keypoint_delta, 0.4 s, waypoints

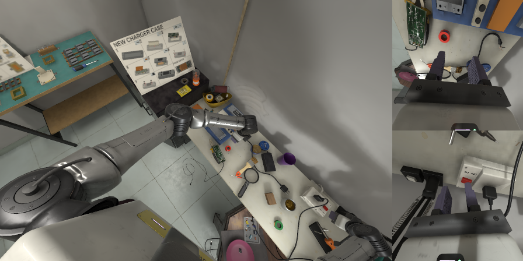R 710 774 -160, 29 93 21, -85 15 50, 30. L 241 719 249, 0 100 0, 79 0 61, 50. Base. Head 32 68. Camera 867, 0 93 38, 100 0 0

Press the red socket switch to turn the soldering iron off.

R510510519492504492509493515 L501500500 B500500500 E499500
